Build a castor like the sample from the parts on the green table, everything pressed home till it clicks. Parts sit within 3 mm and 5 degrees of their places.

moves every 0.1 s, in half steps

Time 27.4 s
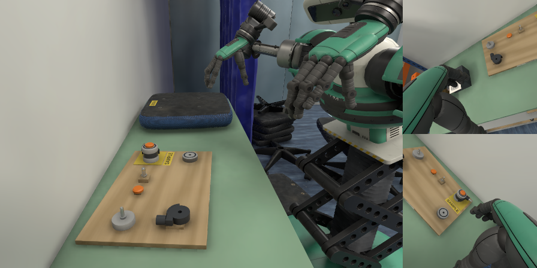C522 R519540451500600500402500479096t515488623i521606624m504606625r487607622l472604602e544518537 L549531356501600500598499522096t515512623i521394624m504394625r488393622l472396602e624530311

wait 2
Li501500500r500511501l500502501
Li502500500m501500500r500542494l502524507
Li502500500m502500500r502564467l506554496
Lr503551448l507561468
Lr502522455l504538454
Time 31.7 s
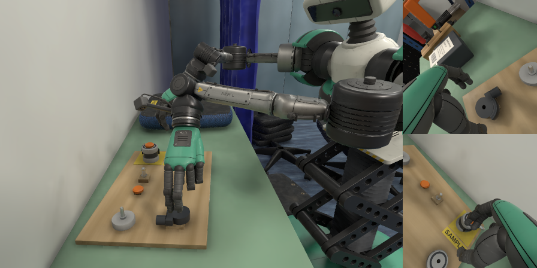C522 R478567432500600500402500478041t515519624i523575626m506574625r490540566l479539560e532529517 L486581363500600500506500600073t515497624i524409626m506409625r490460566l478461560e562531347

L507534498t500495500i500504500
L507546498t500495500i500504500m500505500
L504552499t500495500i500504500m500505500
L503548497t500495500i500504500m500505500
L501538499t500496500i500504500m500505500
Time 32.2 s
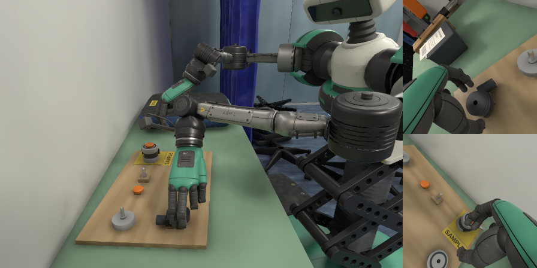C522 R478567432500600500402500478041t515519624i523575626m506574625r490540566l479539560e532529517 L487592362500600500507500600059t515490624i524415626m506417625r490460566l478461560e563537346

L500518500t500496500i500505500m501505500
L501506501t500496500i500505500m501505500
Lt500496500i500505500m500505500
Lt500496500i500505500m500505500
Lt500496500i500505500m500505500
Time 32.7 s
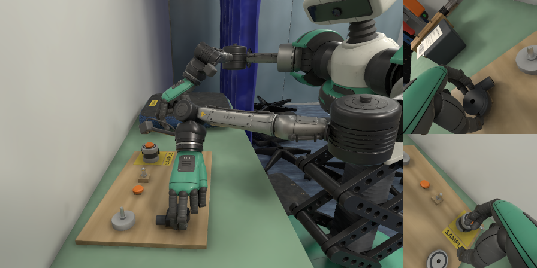C522 R478567432500600500402500478041t515519624i523575626m506574625r490540566l479539560e532529517 L487594362500600500507500600046t515484624i524423626m506425625r490460566l478461560e563538347

Lt500496500i500505500m500505500
Lt500496500i500506500m500502500
Lt500496500i500506500m500500499
Lt500499500i500501500m500502500
Lt501488498i499506499m500507498r500500498l501500498
L501494501t502477494i499511497m499512496r500500497
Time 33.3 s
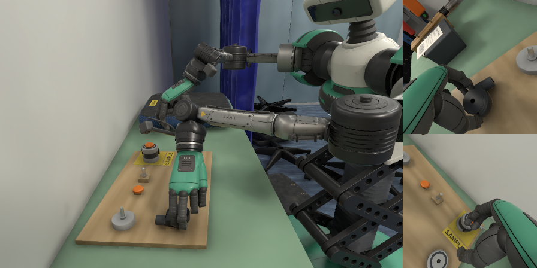C522 R478567432500600500402500478041t515519624i523575626m506574625r490540566l479539560e532529517 L487594362500600500506500600040t515481624i524427626m507426626r490460566l478461560e563538346

L501474501501504501500t502472492i498514496m499516495l501500497e503482491
L503450503503510506500t503475493i498516496r500500497
L506438500507526515500t503474493i498518496r500500497l501500497
R499502496 L510442498512540522500t502482496i499514497m500507498r500500497
R486508480 L511452497515550528500t502480495m500507498r500500497l500500498
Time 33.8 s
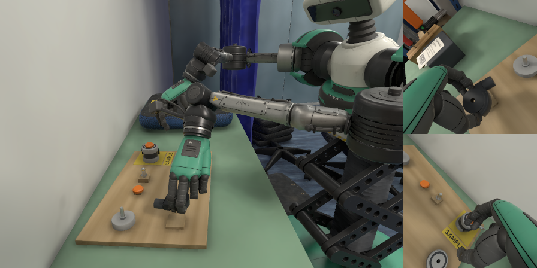C522 R478567432500600500402500478041t515519624i523575626m506574625r490540566l479539560e532529517 L487583363491599506523497597035t515479624i524427625m506431624r490460561l479461555e569533337

R470516460 L511462500516552529500t502476494i498515497m500508498r500500497l500500498
R449526434 L511468500518552531500t503473492i497516496m500510497l500500498
R433534416 L510470498518552531500t503472492i497517496m500511497r500499497l500499498e584498436
R426538407 L510472498516552529500l500499498e582496446
R431536411 L507474498516548527500
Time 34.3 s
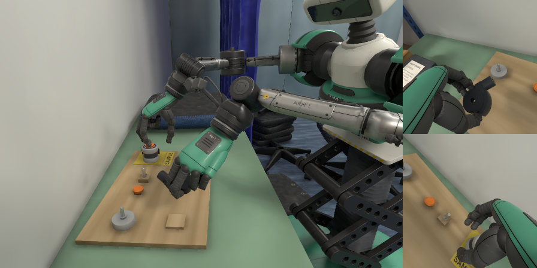C522 R465574415501600501402501478041t515519624i523575626m506574625r490540566l479539560e528532496 L489575364473592528565496576034t515478624i524427626m505431625r490460557l479460552e590533320

R446526429499500501500 L507478498513536521500
R464518451 L506486500509524514500i498518495r499498499l500499499
R480508478 L503492500503512508500t502477493i498516496m501508497
R493502493 Lt502481495i498513497m501506498
L500498500501502501500r500499499
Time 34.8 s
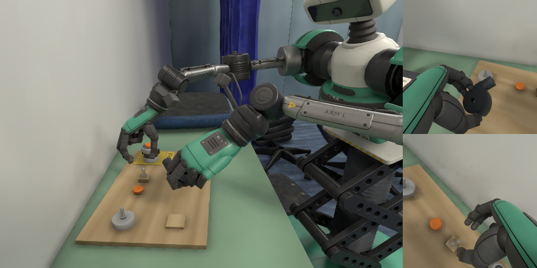C522 R456578404501600500402501478041t515519624i523575626m506574625r490540566l479539560e529533480 L490571364469587539579501561035t515479624i524427626m506431625r490458556l478459551e598533316

L500500500
hold
R500502500t500504500i500496500m500496500
R500516503t500506500i500494500m500495500
R500530506m500495500
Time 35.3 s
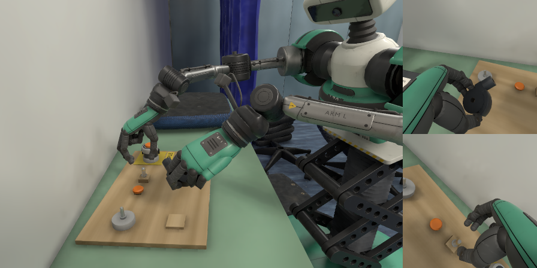C522 R456579404500600500402500478035t515522624i523572626m506571625r490540566l479539560e529533480 L490571364469587540579500561035t515479624i524427626m506431625r490457556l478458551e599533316

R502542507t500505500i500494500m500495500e500514508
R501546504t500504500i500494500m500495500e500514506
R500544503t500504500i500494500m500495500e501516501
R501534501t500504500i500494500m500495500
R500516500t500505500i500494500m500495500
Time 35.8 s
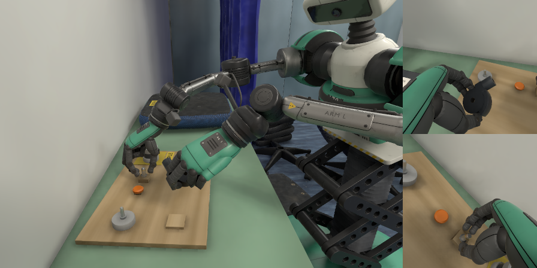C522 R456590405500600500402500478020t515528625i523563626m506564626r490540566l479539560e529537481 L490571364469587540579500561035t515479624i524427626m506431625r490457556l478458551e599533316

Ri500494500m500495500
Rt500505500i500494500m500495500
Rt500505500i500494500m500495500
Rt499505500i500493500m500494500
Rt499500500i500497500m500494500
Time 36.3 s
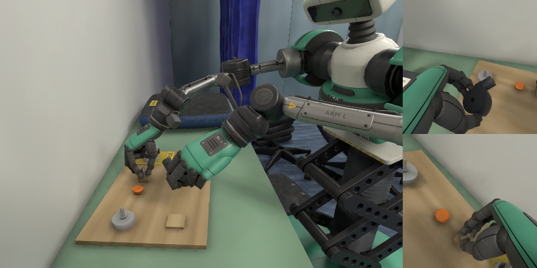C522 R456591405500600500402500478006t515534625i524555627m506556626r490540566l479539560e529538481 L490571364469587540579500561035t515479624i524427626m506431625r490457556l478458551e599533316

Ri500499499m500495500
Rt501507498i499495498m500498498r500500499l500500499
Rt501513496i499495498m500498497r500500497l501500497
Rt502514496
R501500501m500496498r500500497
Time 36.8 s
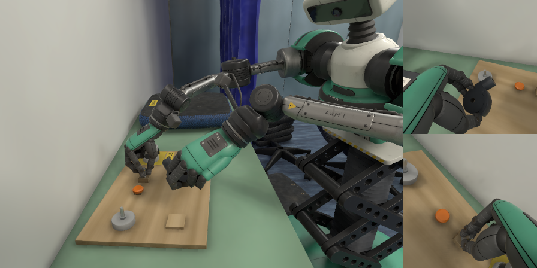C522 R456591405500600500402500478003t514534625i523550625m506554625r490540564l479539558e529538481 L490571364469587540579500561035t515479624i524427626m506431625r490457556l478458551e599533316

Rr500500497l501500497
R500494500
R500476500497500500500r500500497
R503452497493500496500r500500497l500500498
R507430490480500486500
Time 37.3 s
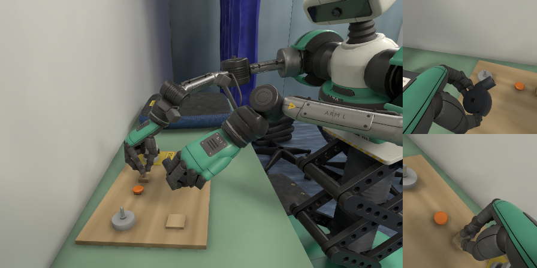C522 R456587405501600498402501478003t514534625i523550625m506554625r490540560l479539554e529536482 L490571364469587540579500561035t515479624i524427626m506431625r490457556l478458551e599533316

R512420481464500477500r500501497l500500498
R517430474454500470500
R519444471451500467500
R519452471450500466500t504513497m500495498r499501499l500501499
R518452470448500467500t504515496i499496499e502512510
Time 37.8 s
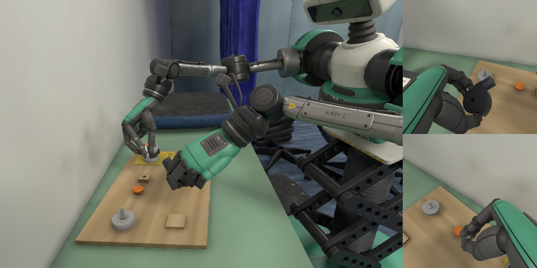C522 R462570397526589462405517475002t514534625i523550625m506554625r490541557l479540552e528536485 L490571364469587540579500561035t515479624i524427626m506431625r490457556l478458551e599533316

R518456470447500466500t504513497i500497499r500501499l500501499
R521456467450500466500t504514496i499496498m499494497r500501499l500501499
R529468458451500467500i498493497m499492496
R533478451456500471500t501511496m499494497r500502499
R532496453470500479500l500501500
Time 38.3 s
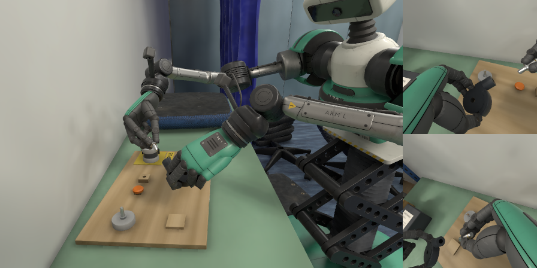C522 R469560386547554430412531464001t515537625i524552626m506555626r490542556l478541551e530543485 L490571364469587540579500561035t515479624i524427626m506431625r490457556l478458551e599533316

R526506461486500489500t501510497i498494498
R517506477
hold
hold
R501500499499502501500
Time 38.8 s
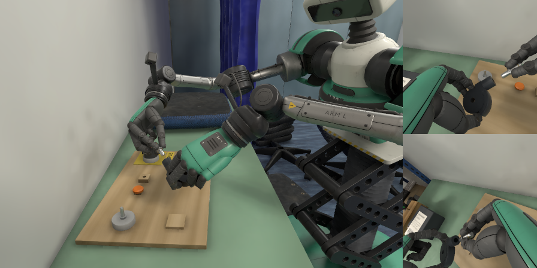C522 R472560380550547427413533462001t515537624i524551626m506555626r490544556l478542551e531546483 L490571364469587540579500561035t515479624i524427626m506431625r490457556l478458551e599533316

R507502493503506506500
R512502487504510510500
R514502486504510510500
R512506484503506506500
R511508486
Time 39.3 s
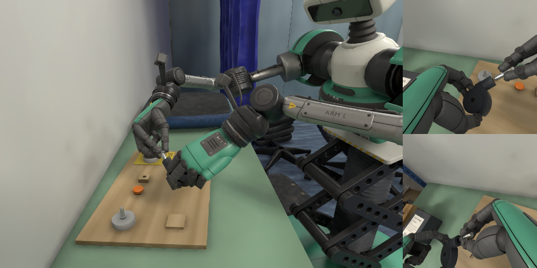C522 R475561377542552426409528469001t515537624i524551626m506555626r490544556l478542551e531547485 L490571364469587540579500561035t515479624i524427626m506431625r490457556l478458551e599533316

R511508486
hold
hold
hold
R507506490 Lt503481496i498514497m500505499
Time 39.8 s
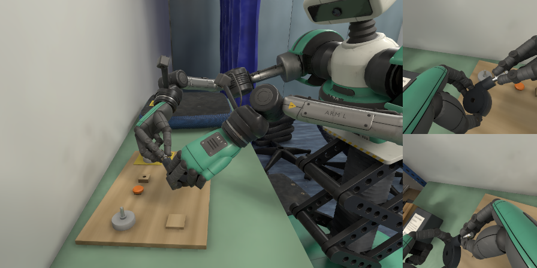C522 R476563376542552426409528469001t515537624i524551626m506555626r490544556l478542551e531548484 L490571364469587540579500561035t515479624i524427626m506431625r490457556l478458551e599533316

R515512479e501500493
R519516474
R519516474 Lt503479495i498514496m501506498
R522518471t501511496i498493497 Lt504475494i499515496m501508498
R524518473t502512496i498492497m500493496 Lt506472492i500515496m500510497
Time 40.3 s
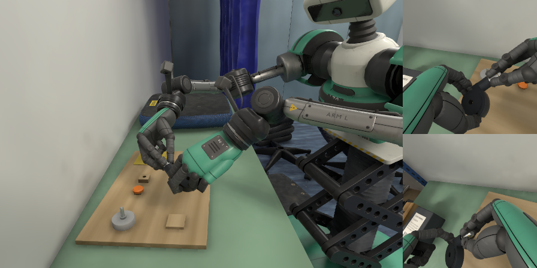C522 R478565371541552425409528470001t515538624i524552626m506555626r490544556l478542551e531548483 L491573362470587539579499562036t513480624i521429625m506430626r490457556l478458551e599533316

R525518474t502512496 Lt505471492m500513495
R525518474
R521512481t501509497i498494498m500494498 Lt505471492
R514506491t501506499i498496499m500495499r500499502l501499501 L493484519501504504500
R506496503
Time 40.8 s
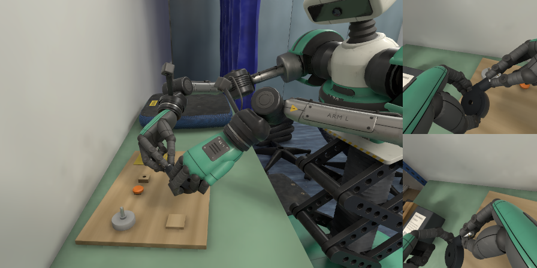C522 R478566371541552425409528470000t515538624i525551626m506556626r490543557l478542551e532549482 L491573362470587539578499563035t511480624i522429625m506430625r490457556l478458551e600533316

R499490513r500498503l501499503
R496490516
R495492511t502508497i498494498m499494497
R496494507t502510497m499493497
Rt502511496m500493496r500501499l500500499 Lt504474493i499512497m499511496
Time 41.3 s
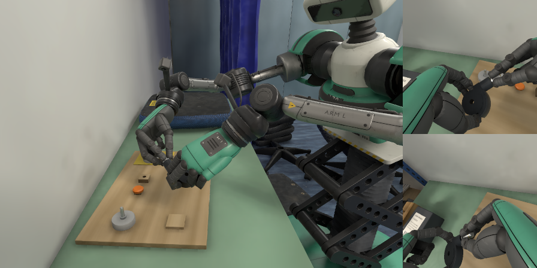C522 R477564374542552426409528469001t514537624i524551626m506555626r490541559l479541554e531548484 L490571364469587539579500561035t513480624i523429625m507430625r490457556l478458551e599533316

Rt502509497m500494497r500501498l500500498 Lt503480495i499510498m499509497
hold
Rr499501498l500501498
hold
R506504494
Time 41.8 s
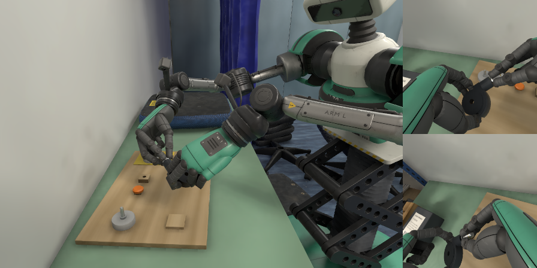C522 R477564374542552426409528469001t514537624i524551626m506555626r490543556l478542551e531548484 L490571364469587540579500561036t513480624i523429625m506430625r490457556l478458551e599533316

R512510484
R518516476
R521518470t502511497 Lt504476494i499512497m500510496
R525520468t502512496i498494497m500493496 Lt505474493i500513497m500512496
R528520466t502513496i498493497 Lt506471492i500514496m500513495
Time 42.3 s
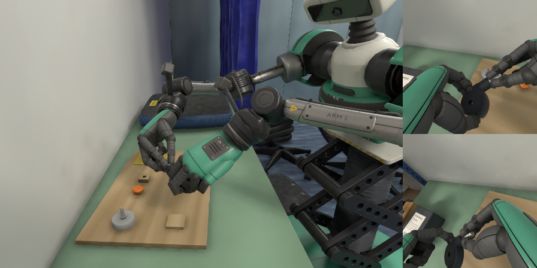C522 R478566371541552425409528470000t514539624i524550626m506555625r490543556l478542551e532549482 L491573362470587538578499563036t510480624i522429625m506430625r490457556l478458551e599533316

R531522466
R532520464
R528516471
R522510483
R511500497e499496504
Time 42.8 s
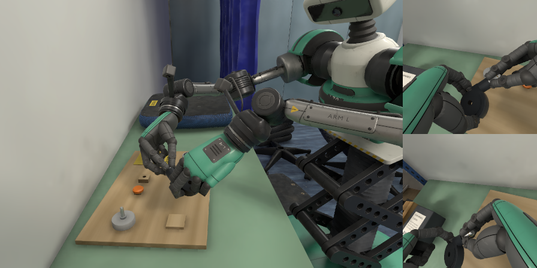C522 R479567370541552425409528470000t514540623i525551626m506556625r490543556l478542551e532549481 L491573361470588538577499563035t510480624i521429625m505430625r490457556l478458551e600533316

R502490510
R495486517
R495488517
R493490513
Lt503474493i499512497m499511496
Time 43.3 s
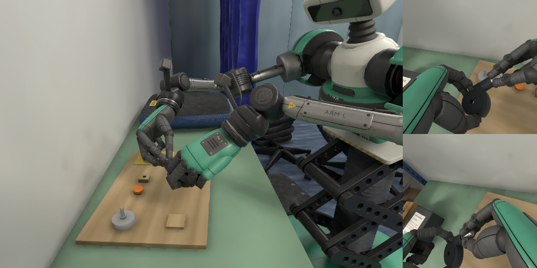C522 R477564374542552426409528469000t514539624i525551626m506556626r490543556l478542551e531548484 L490571364469587539579500561035t513480624i523429625m507430625r490457556l478458551e599533316

Rt502508497i498495498m499493497 Lt502480496i499510498m499508498
Rt502509497i497494498 Lt502477494i499512497m499510497
Rt502510496m499492496 Lt503474493i499513497m500511496
Rt501506498i499497499m500496498
R499498504t500501500i501500500m501500500 Lt502473493i498514497m500512496
R499496504t500499500i501501500m501501500 Lt502472492i498515496m499513496
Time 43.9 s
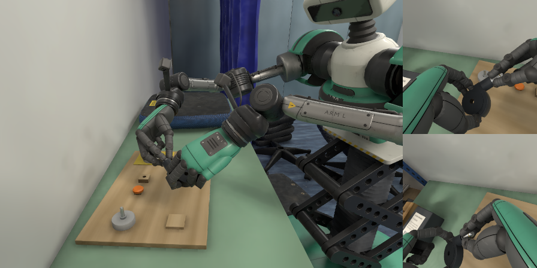C522 R477564374542552426409528469001t514538624i525551626m506556626r490543556l478542551e531548484 L490571364469587540579500561035t513479624i524429625m507430625r490457556l478458551e599533316

Rt500499500i500502500m500502500
R497496503t500498500i500503500m500502500 Lt502475493i499513496m499511496
R499498504t501498500i500503500m500503500 Lt503480496i499511498m500509497
R495492511t501491500i500513500m500508499r500499502l501498502
R486482529501500501500t501486500i500517500m500512499r501497504l500499503
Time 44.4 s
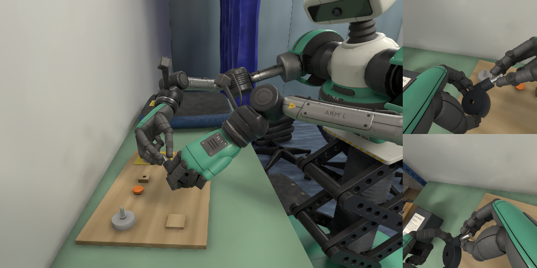C522 R476563375542552426409528469010t514533624i525556626m506561626r490543557l478541551e531547485 L490572364469587539579500561036t512480624i523429625m506430625r490457556l478458551e599533316

R478466554507498507500t501484500i500518499m500514499r500498506l501498506 L489500497497502497500
R477452584516496512500t501491500i499511500r500499503l500500504 L467506494489506492500
R488446605529492519500i499505500r500500502l500500502e490454568 L438514487479508485500
R501446617540490528500m500501500r500500502l500500502e493444577 L409522479467512479500t502478495i499511497
R511446619547488532500e500442575 L392526474463516475500t503475493i499513496m500511496
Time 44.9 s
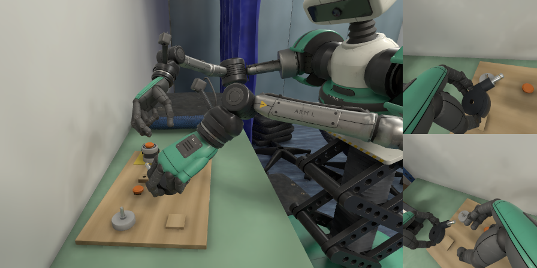C522 R472552397536570438407521470040t515519624i524574626m506575625r490540562l478540557e529539498 L479575360481594529583500556036t512480624i523429626m506430625r490457556l478458551e586533323

R515446617547488532500r500500502e506444572 L388524475461516474500t503472492i499514496m499512496
R518450617547488532500r500500502l501500501 L402524478466514478500t504471492i498515496m499513496
R519450618549488533500r500500502 L425518483471510484500
R518450617549488533500r500500502 L452510487481506490500
R519452613547488532500l500499501
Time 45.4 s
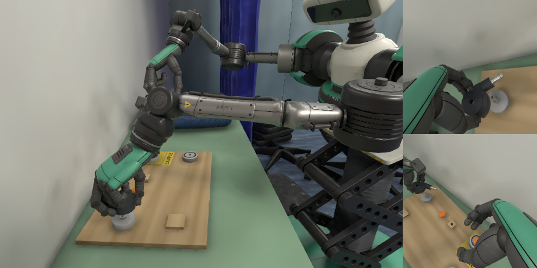C522 R474540429515596475406506467040t515519624i524574626m506574625r490540565l479540559e531526516 L458580354501600505588497547035t512480624i523429625m506430625r490457556l478458551e563531345

R517458600543490528500 L494500497496500501500
R514468575533492521500e521472539 Lt504474493i499513497m500511496
R508482547521494512500 Lt503480495i499510497m500508497
R503492523
hold
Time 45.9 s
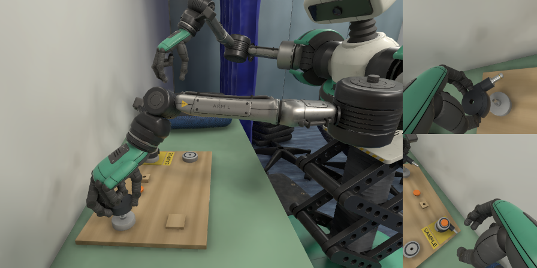C522 R477534447500600499408500462040t515519624i524574626m506574625r490540566l479539560e536521525 L457580354501600503588498547036t512480624i523429625m506430625r490457556l478458551e563530346

R500498500501500501500 Li499511498
hold
hold
hold
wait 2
L503498500
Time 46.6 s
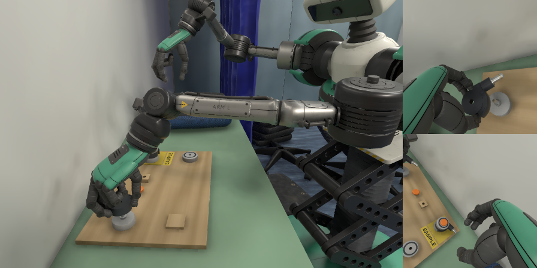C522 R476534447500600500408500462040t515519624i524574626m506574625r490540566l479539560e536521525 L457581354501600503588498547036t512480624i523429625m506430625r490457556l478458551e563530346

hold
hold
hold
L496504513503502503500
L492508526506502503500
